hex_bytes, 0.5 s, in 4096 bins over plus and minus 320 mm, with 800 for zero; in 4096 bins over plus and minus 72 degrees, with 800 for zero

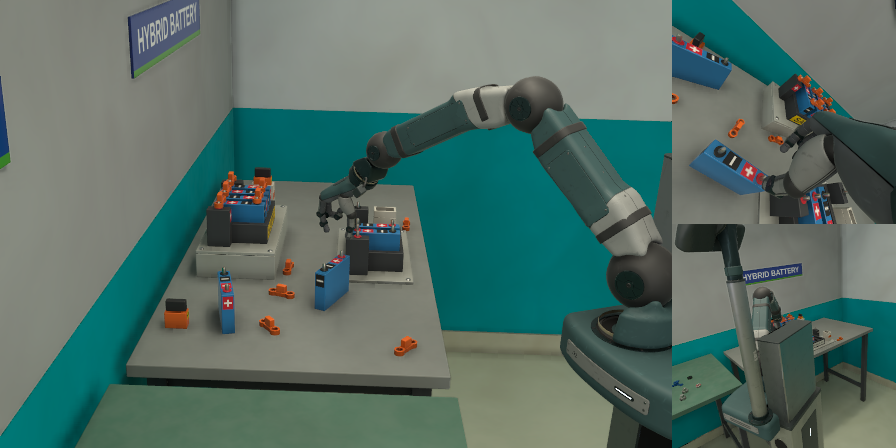R 19 637 1679, 5 99 10, -82 -2 57, 27, tips 16 17 125, 15 75 126, 6 43 74. Base. Camera 798, 1 35 94, 100 -3 0

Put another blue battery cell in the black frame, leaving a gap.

8787DA8157FA7A2750B8E800800800800800800800800800800800800
